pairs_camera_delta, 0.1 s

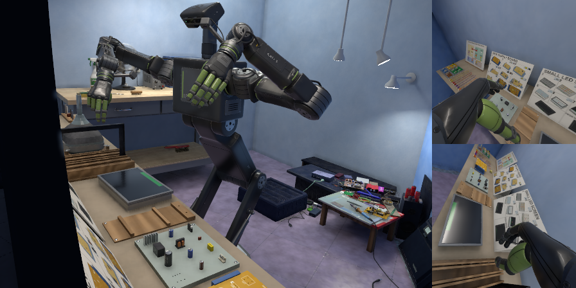R -428 -99 1224, -16 96 23, 12 25 -96, 27, tips 15 26 124, 24 68 126, 6 68 125, -10 40 66, -21 39 60. L -61 -133 876, -59 77 24, 1 -29 96, 96, tips 15 12 123, 21 -106 124, 4 -106 125, -13 -107 122, -28 -104 102. Base. Camera 513, 5 -96 -29

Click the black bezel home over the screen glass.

R: position x=-24 y=-2 z=+24 rotation rx=+5.0 ry=-7.8 rz=-2.8 thumb thumb_x=+0 thumb_y=+0 thumb_z=-1 index index_x=+0 index_y=-1 index_z=+0 middle middle_x=+0 middle_y=-1 middle_z=+0 ring ring_x=+0 ring_y=+0 ring_z=+0 little little_x=+1 little_y=+0 little_z=+0 | L: position x=+0 y=+0 z=+0
